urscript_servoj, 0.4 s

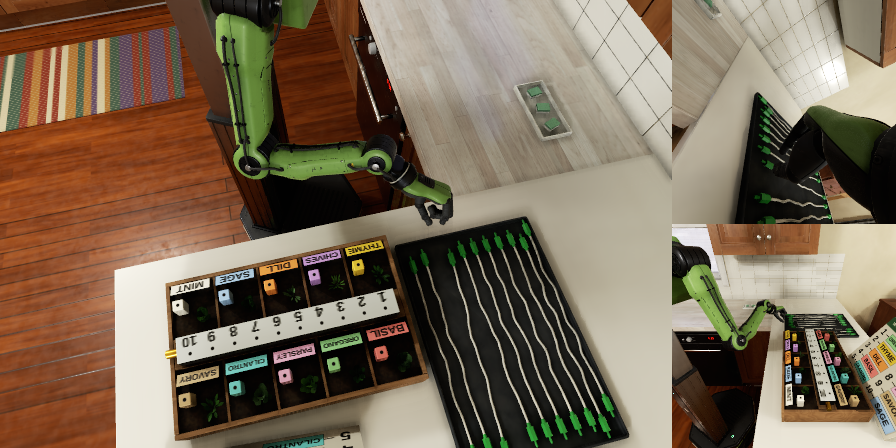R joints -4 21 114 -56 -4, 508 -302 1009, 29 -38 -88, 95 18 24, 6, tips 15 31 124, 16 61 125, 6 43 74, -10 40 66. Torso joints 875. Base. Camera 428 -792 1934, -14 41 -90, 96 28 -2
servoj([-0.0764, 0.3739, 1.9871, -0.9729, -0.0639])
rq_move(239)
set_thumb([0.015, 0.031, 0.124])
set_index([0.016, 0.061, 0.125])
set_middle([0.006, 0.043, 0.074])
set_ring([-0.010, 0.040, 0.066])
set_torso([0.875])
set_base([0.000, 0.000, 0.0000])

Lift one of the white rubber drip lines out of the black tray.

servoj([-0.0473, 0.4802, 1.8160, -0.9656, -0.1446])
set_index([0.016, 0.062, 0.125])
set_middle([0.006, 0.043, 0.075])
set_base([0.000, 0.000, -0.0004])
